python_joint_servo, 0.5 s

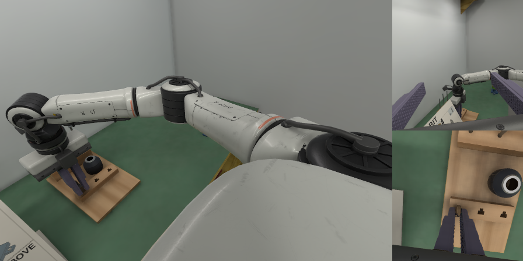R joints 81 26 -83 71 -99 90 44, 565 -168 52, 1 0 -100, 0 -100 0, 10. L joints 38 48 20 128 -69 74 3, 381 177 472, 45 -89 -7, -88 -46 11, 128. Torso joints 372. Base. Head -58 38. Camera 116 -73 514, 42 -66 -62, -85 -53 0
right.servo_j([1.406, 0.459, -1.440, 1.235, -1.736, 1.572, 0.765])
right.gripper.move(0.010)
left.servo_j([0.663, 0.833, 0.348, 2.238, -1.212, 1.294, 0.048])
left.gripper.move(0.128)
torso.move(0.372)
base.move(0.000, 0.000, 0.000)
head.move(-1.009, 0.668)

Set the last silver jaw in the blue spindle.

right.servo_j([1.452, 0.479, -1.418, 1.261, -1.709, 1.628, 0.816])
right.gripper.move(0.000)
